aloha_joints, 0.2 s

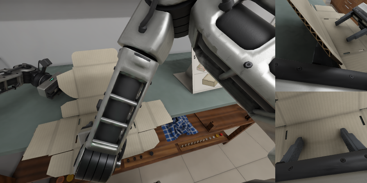R joints 120 -17 -124 124 -126 80 -32, 361 47 18, 79 5 -61, 6 -100 0, 90. L joints 84 38 -101 55 -18 88 -105, 499 147 58, -33 -86 -38, -93 36 0, 0. Torso joints 343. Base. Camera 120 -19 363, 73 -17 -67, -23 -97 0
[1.472, 0.657, -1.766, 0.954, -0.313, 1.543, -1.837, 0.00, 2.087, -0.295, -2.167, 2.157, -2.193, 1.395, -0.558, 0.82, 0.343, 0.000, 0.000, 0.000]

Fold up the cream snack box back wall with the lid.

[1.486, 0.770, -1.795, 1.169, -0.307, 1.443, -1.822, 0.00, 2.068, -0.287, -2.182, 2.148, -2.189, 1.358, -0.569, 0.82, 0.342, 0.000, 0.000, 0.000]
